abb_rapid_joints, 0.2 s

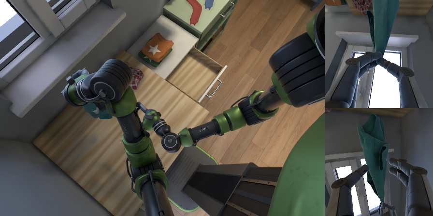R joints -58 -17 100 -83 -76 -1, 449 12 1081, 91 36 -19, -37 93 0, 45, tips 0 -32 146, 12 30 147, -12 30 147. L joints -32 20 128 -56 -112 -87, 564 57 1342, 68 -15 -72, 15 99 -7, 0, tips 0 2 140, 12 -2 143, -12 -9 145. Torso joints 835. Base. Camera 210 106 1918, 15 -24 -96, -79 -61 3
T_ROB_R: MoveAbsJ [-57.9,-17.3,99.6,-83.3,-76.1,-1.2], vmax, fine, tool0;
T_ROB_R: g_MoveTo 44.9;
T_ROB_R: Set_thumb [0.0,-31.5,145.7];
T_ROB_R: Set_index [11.5,30.5,146.5];
T_ROB_R: Set_middle [-11.5,30.5,146.5];
T_ROB_L: MoveAbsJ [-32.1,19.8,128.3,-55.7,-111.7,-87.5], vmax, fine, tool0;
T_ROB_L: g_MoveTo 0.0;
T_ROB_L: Set_thumb [0.0,2.4,140.2];
T_ROB_L: Set_index [11.5,-2.1,142.7];
T_ROB_L: Set_middle [-11.5,-8.8,144.8];
Set_torso [834.5];
Set_base [0.0,0.0,0.0];

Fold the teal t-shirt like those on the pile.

T_ROB_R: MoveAbsJ [-55.7,-16.1,96.8,-84.7,-71.4,0.3], vmax, fine, tool0;
T_ROB_R: g_MoveTo 44.8;
T_ROB_R: Set_thumb [0.0,-31.3,145.6];
T_ROB_R: Set_index [11.5,30.9,146.4];
T_ROB_R: Set_middle [-11.5,30.6,146.5];
T_ROB_L: Set_thumb [0.0,-10.9,132.8];
T_ROB_L: Set_index [11.5,8.0,137.5];
T_ROB_L: Set_middle [-11.5,7.1,137.3];
Set_base [-0.1,0.0,0.0];
